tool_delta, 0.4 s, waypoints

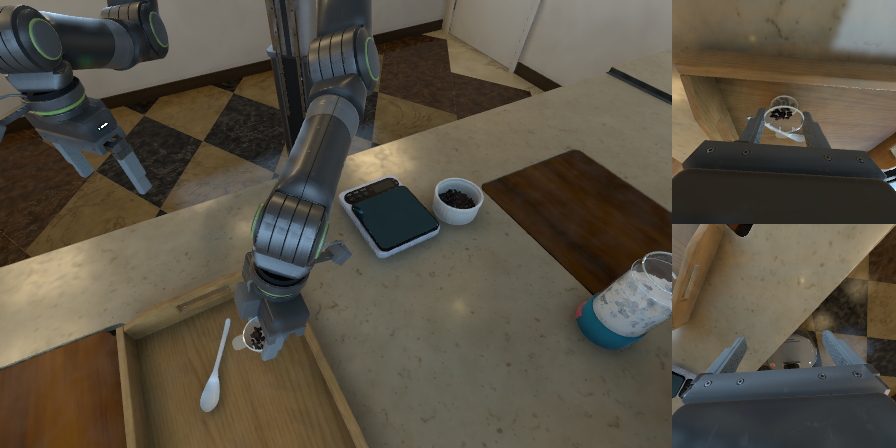R -371 366 412, 0 100 0, -94 0 35, 110. L -120 479 196, -31 94 -16, 44 -1 -90, 51. Camera 528, -2 77 64, 100 3 0

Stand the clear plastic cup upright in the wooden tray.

R500500500500500500500 L504500512500500501496
